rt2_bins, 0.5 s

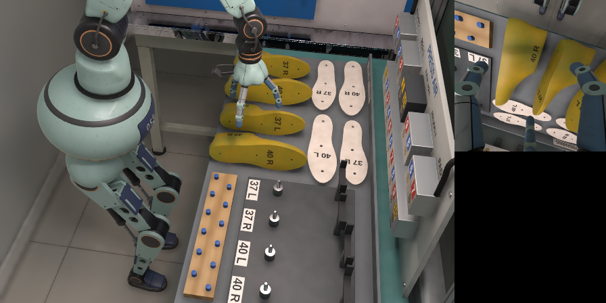R 372 -2 150, 6 -13 -99, 24 96 -11, 142, tips 0 -82 146, 68 39 147, -68 39 147. Base. Camera 484 -1076 1137, -11 67 -74, 99 17 0

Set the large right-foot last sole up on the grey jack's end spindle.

0 132 112 118 125 126 124 0 128 128 129 128 129 128 128 129 128 128 128 128
